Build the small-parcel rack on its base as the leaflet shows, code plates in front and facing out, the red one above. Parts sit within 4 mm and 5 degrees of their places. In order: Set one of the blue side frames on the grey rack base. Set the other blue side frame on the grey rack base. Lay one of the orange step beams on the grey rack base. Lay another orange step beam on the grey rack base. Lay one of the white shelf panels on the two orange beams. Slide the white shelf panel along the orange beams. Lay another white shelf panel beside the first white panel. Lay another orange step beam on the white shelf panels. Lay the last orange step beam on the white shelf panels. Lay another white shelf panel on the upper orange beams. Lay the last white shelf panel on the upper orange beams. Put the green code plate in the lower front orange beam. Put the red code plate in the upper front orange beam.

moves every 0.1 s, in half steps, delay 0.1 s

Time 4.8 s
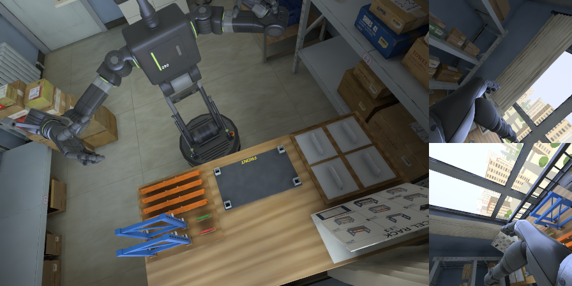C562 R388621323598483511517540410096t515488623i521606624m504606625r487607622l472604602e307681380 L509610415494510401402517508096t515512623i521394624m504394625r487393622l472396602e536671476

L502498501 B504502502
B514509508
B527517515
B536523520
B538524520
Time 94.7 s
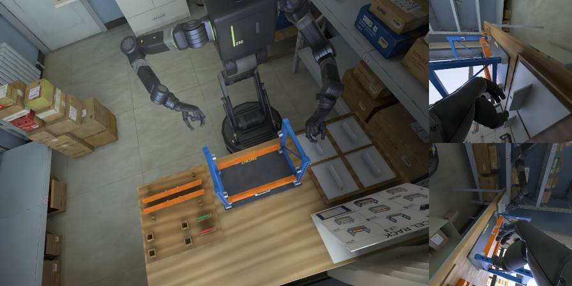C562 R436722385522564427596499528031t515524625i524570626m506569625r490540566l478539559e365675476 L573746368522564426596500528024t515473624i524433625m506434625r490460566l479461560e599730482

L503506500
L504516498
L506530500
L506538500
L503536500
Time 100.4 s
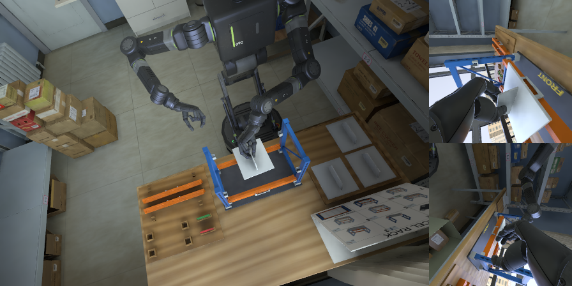C562 R436722385522565427596500528031t515524625i524570626m506569625r490540566l478539559e365675476 L498730344523564427596498528000t515461624i524447626m506446625r490457556l478459551e567709436

L517506462e497464482
L513504479e499478489
L509502492e500490494
Le498496499
hold
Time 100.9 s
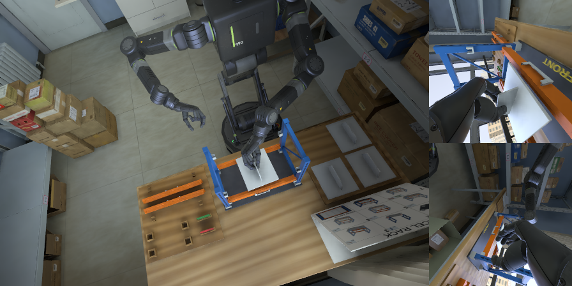C562 R436722385522565427596500528031t515524625i524570626m506569625r490540566l478539559e365675476 L501732334522565427596499528000t515461624i524447626m506446625r490457556l478459551e567700431

hold
L502498501
L496496499504500501500e492488493
L490496496507502501500e488476487
L487494497510502501500e483468483
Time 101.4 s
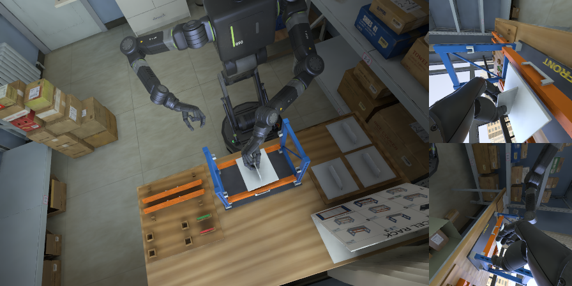C562 R436722385522565427596500528031t515524625i524570626m506569625r490540566l478539559e365675476 L500732334522566428596499528000t515461624i524447626m506446625r490457556l478459551e567699431

L486496495511502502500e480466483
L490502496509502502500e482474487
L497508497504502501500e488484492
L501506496e492484493
L505504491498500499500e491488495
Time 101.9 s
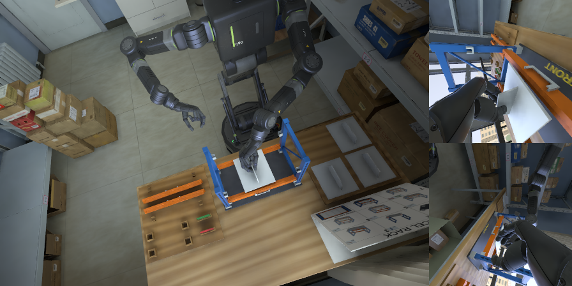C562 R436722385522565427596499528031t515524625i524570626m506569625r490540566l478539559e365675476 L497733332520571432597498526000t515461624i524447626m506446625r490457556l478459551e563693428

L505504494494500498500e497494497
L503506503491502498500e504500501
L505506507490502502500
L505506507492500506500e514506505
L505506507495500509500
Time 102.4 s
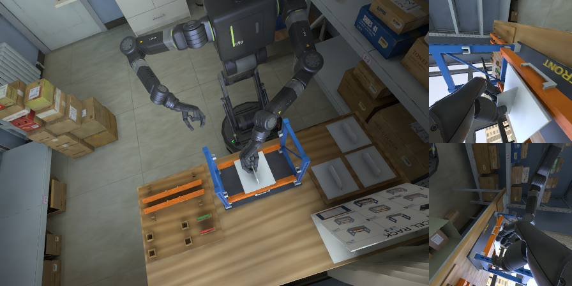C562 R436722385522565427596499528031t515524625i524570626m506569625r490540566l478539559e365675476 L498735332519567428597499525000t515461624i524447626m506446625r490457556l478459551e564692428

L505504507498500509500
L503502505498500506500
hold
hold
hold
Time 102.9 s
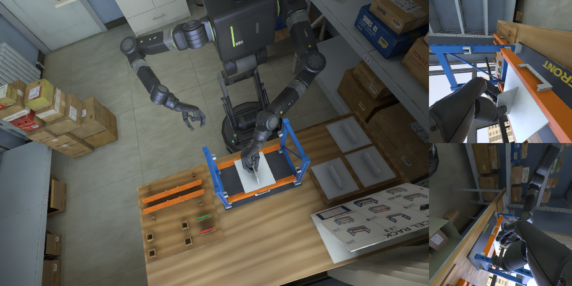C562 R436722385522565427596499528031t515524625i524570626m506569625r490540566l478539559e365675476 L498736332516566427597505526000t515461624i524447626m506446625r490457556l478459551e567694429

hold
hold
L500496503
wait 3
Lt501493497i499504498m500504498
Lt500499500i500501500m500501500
Lt500501500i500499500m500499500
Lt500501500i500498500m500498500
Lt500501500i500497500m500497500
Lt500502500i500497500m500497500
Lt500508500i500491500m500492500r500502504l500501502
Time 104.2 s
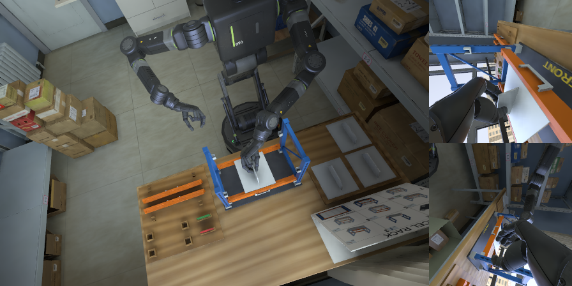C562 R436722385522565427596499528031t515524625i524570626m506569625r490540566l478539559e365675476 L498736333516566427597505526005t515464625i524444626m506443626r490457556l478459551e567694429

Lt500509500i500490500m500491500l501503503
Lr500502507l501502505
hold
Lr500500504l500500503
Lr500500502
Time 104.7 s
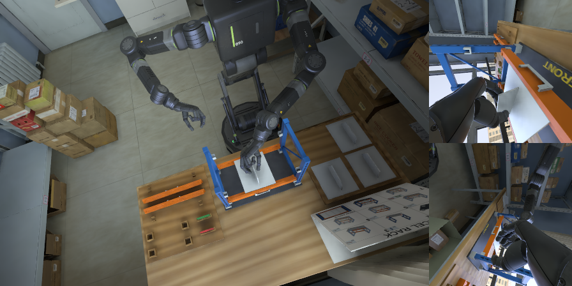C562 R436722385522565427596499528031t515524625i524570626m506569625r490540566l478539559e365675476 L498736333516566427597504526024t515473625i524433626m507434626r490460564l479461557e567694429

Lr500500502l500500502
hold
L506498502501498498500r500500501
L512498505503496497500
L519496509502492494500
L526496512504488490500
L531494516503484487500
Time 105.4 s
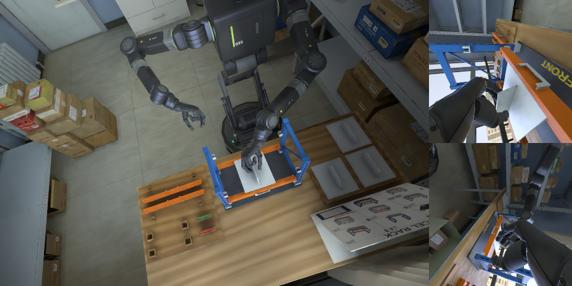C562 R436722385522565427596499528031t515524625i524570626m506569625r490540566l478539559e365675476 L500736333520566428596502528024t515473625i524433626m507434626r490460566l478461559e568694429

L535494518505482486500
L536494516505482486500
L536496516505482486500
L535496518505484486500
L535496518505484486500
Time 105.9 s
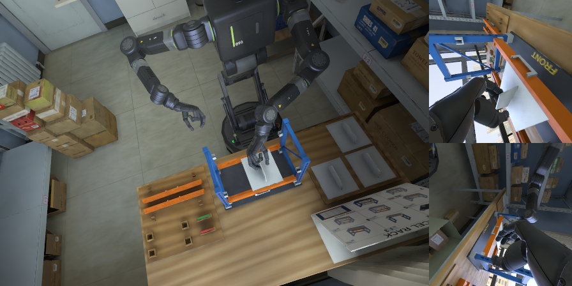C562 R436722385522565427596499528031t515524625i524570626m506569625r490540566l478539559e365675476 L509735337538565435590489542025t515473625i524433626m507433626r490460566l478461559e571694430

L531496514503486487500m500501499
L525498511502488491500
L513496509502492494500
L505490510
L495484514
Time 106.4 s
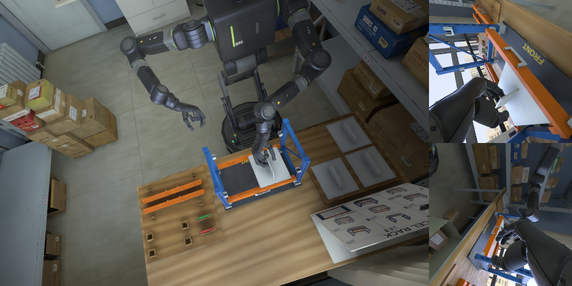C562 R436722385522565427596499528031t515524625i524570626m506569625r490540566l478539559e365675476 L516734341551563441584480551024t515473625i524433626m507434625r490460566l478461559e572693430

L492478525
L485474545499502502500e516492500
L478474568497504503500
L473480591496504502500
L473488609496506502500
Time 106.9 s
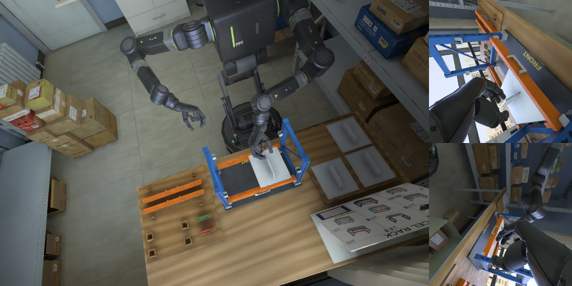C562 R436722385522565427596499528031t515524625i524570626m506569625r490540566l478539559e365675476 L513729350550563440584481550024t515473625i524433626m507434625r490460566l478461559e576692430

L485494617496506502500
L507498610495508503500
L543500594495508503500e568510538
L579502577496508505500
L609502558497506503500
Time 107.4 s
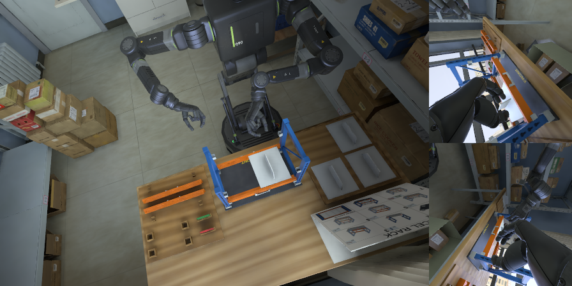C562 R436722385522564427596499528031t515524625i524570626m506569625r490540566l478539559e365675476 L512727376544561434588485546024t515473625i524433626m507434625r490460566l478461559e588697437

L627504543496506505500
L639508529495508503500
L643514519495508503500e610468620
L641518506495508503500
L640522495496508505500
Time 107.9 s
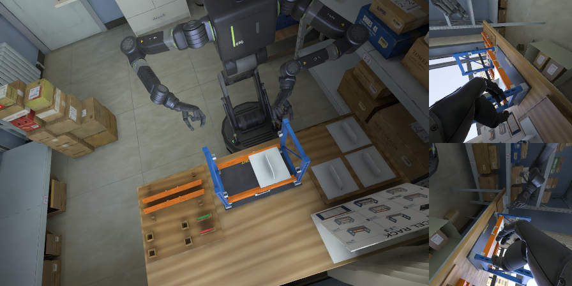C562 R436722385522564427596499529031t515524625i524570626m506569625r490540566l478539559e365675476 L543729386538559429591490540024t515473625i524433626m507434625r490460566l478461559e618693462

L641526488496508505500
L641528485496508505500
L641530485496508505500
L642530484495508503500
L634530484493508505500
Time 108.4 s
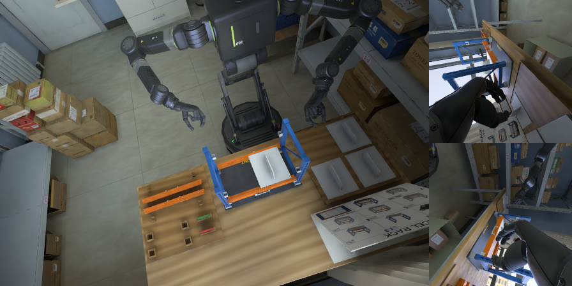C562 R436722385522564427596499528031t515524625i524570626m506569625r490540566l478539559e365675476 L578736383530558424594495534024t515473625i524433626m507434625r490460566l478461559e631683486

L628532485495506506500
L614530485496506505500
L590528488497506503500e495472472
L558526495
L531522498
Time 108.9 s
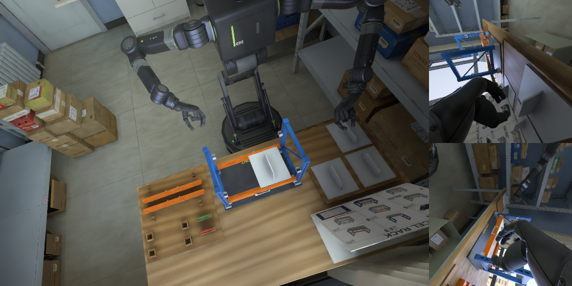C562 R436722385522564427596500528031t515524625i524570626m506569625r490540566l478539559e365675476 L608743379524555420596500528024t515473625i524433626m507434625r490460566l478461559e633670485

L511514499500500500500
L503506500
hold
hold
hold
hold
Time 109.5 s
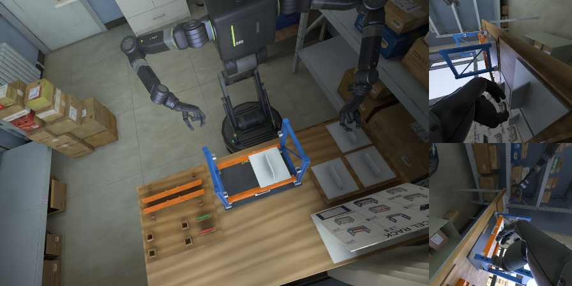C562 R436722385522564427596500528031t515524625i524570626m506569625r490540566l478539559e365675476 L612746379523555420596500528024t515473625i524433626m507434625r490460566l478461559e632671484

L500500497
hold
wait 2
L500512500
L499522502
L499534502
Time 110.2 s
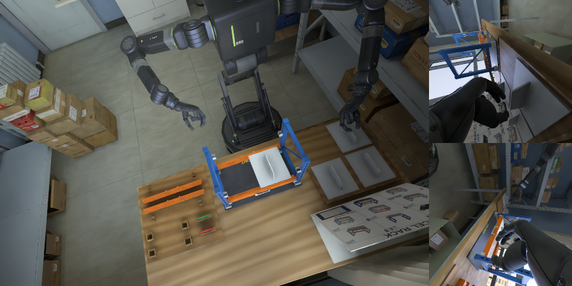C562 R436722385522564427596500528031t515524625i524570626m506569625r490540566l478539559e365675476 L612747379523555420596500528024t515473625i524433626m507434625r490460566l478461559e632672483

L498536499
L500532500
L500522500
L501510498500498500500
hold
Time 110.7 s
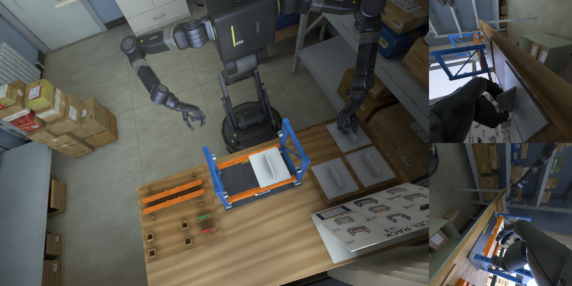C562 R436722385522565427596500528031t515524625i524570626m506569625r490540566l478539559e365675476 L612755379523555420596500528024t515473625i524433626m507434625r490460566l478461559e631677482

hold
hold
Lt500494500i500506500m500504501
hold
Lt500494500i499507500m500505500
Lt500495500i499507500m500506500
